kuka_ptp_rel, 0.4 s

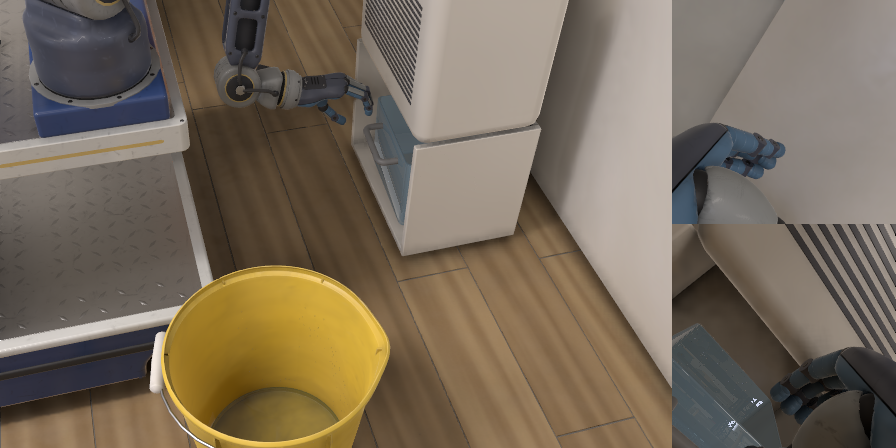R joints -44 89 -2 111 49 -86 17, 609 40 222, 59 -9 -80, 79 -12 60, 38, tips 12 14 104, 18 65 105, 3 64 105, -11 65 102. L joints 4 1 -1 140 -32 -47 110, 666 67 768, 56 -82 -11, -81 -57 9, 81, tips 13 10 103, 18 -89 104, 3 -89 105, -11 -90 102. Torso joints 113. Camera 223 -1080 1153, 22 66 -72, 96 -28 3

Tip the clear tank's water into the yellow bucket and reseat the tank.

R: PTP_REL {A1 -10.78, A2 -1.99, A3 -1.74, A4 3.55, A5 13.30, A6 1.66, A7 3.91}
R: GRIP(80.6)
R: SET_thumb({thumb_x 0.3, thumb_y -24.5, thumb_z -0.9})
R: SET_index({index_x 0.0, index_y 21.6, index_z 0.1})
R: SET_middle({middle_x 0.0, middle_y 23.6, middle_z 1.1})
R: SET_ring({ring_x -0.1, ring_y 23.1, ring_z 0.1})
L: PTP_REL {A1 0.00, A2 -0.15, A3 0.01, A4 -0.10, A5 -0.12, A6 0.21, A7 0.17}
SET_torso({t1 -1.1})
